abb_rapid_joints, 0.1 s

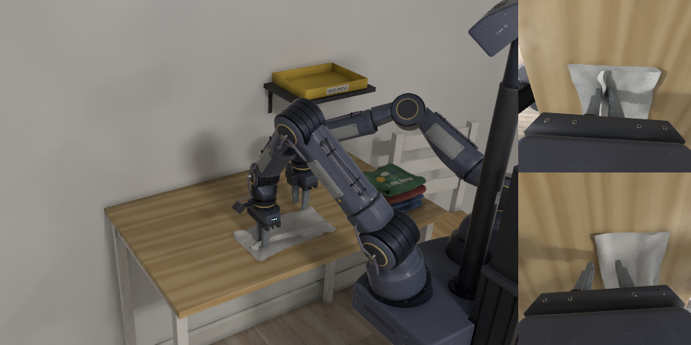R joints -26 71 15 56 -34 70 -42, 543 111 46, 0 0 -100, -100 -1 0, 39. L joints 13 34 1 103 -31 42 -80, 453 302 17, 0 0 -100, 100 -1 0, 13. Torso joints 436. Base. Camera -737 1049 985, 75 -46 -47, -51 -86 2
T_ROB_R: MoveAbsJ [-25.7,70.9,15.5,55.7,-33.9,69.7,-41.7], vmax, fine, tool0;
T_ROB_R: g_MoveTo 39.3;
T_ROB_L: MoveAbsJ [13.5,34.4,0.8,103.4,-30.7,41.7,-80.4], vmax, fine, tool0;
T_ROB_L: g_MoveTo 13.4;
Set_torso [436.3];
Set_base [0.0,0.0,0.0];

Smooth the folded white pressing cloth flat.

T_ROB_L: MoveAbsJ [13.0,34.1,0.4,104.2,-31.2,41.6,-79.7], vmax, fine, tool0;
T_ROB_L: g_MoveTo 8.4;
